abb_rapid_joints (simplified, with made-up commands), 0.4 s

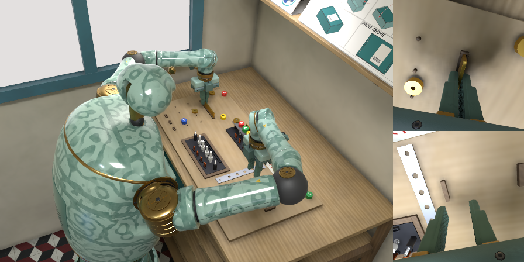R joints 119 24 -102 102 -108 98 -134, 499 -70 97, 0 0 -100, 1 -100 0, 30. L joints 90 64 -74 89 121 -112 -29, 546 418 38, 0 -1 -100, 100 1 0, 3. Torso joints 197. Base. Camera -89 -834 1080, 33 68 -65, 91 -41 2
T_ROB_R: MoveAbsJ [119.5,23.6,-101.8,101.8,-108.0,98.1,-134.4], v10, fine, tool0;
T_ROB_R: g_MoveTo 29.6;
T_ROB_L: MoveAbsJ [89.8,64.1,-73.9,89.0,120.7,-112.5,-28.5], v10, fine, tool0;
T_ROB_L: g_MoveTo 3.4;
Set_torso [197.1];
Set_base [0.0,0.0,0.0];

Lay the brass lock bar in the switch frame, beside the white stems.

T_ROB_R: MoveAbsJ [119.5,23.7,-101.8,102.0,-108.0,98.1,-134.4], v10, fine, tool0;
T_ROB_L: MoveAbsJ [91.0,64.2,-74.0,89.6,122.0,-114.0,-27.2], v20, fine, tool0;
T_ROB_L: g_MoveTo 0.0;
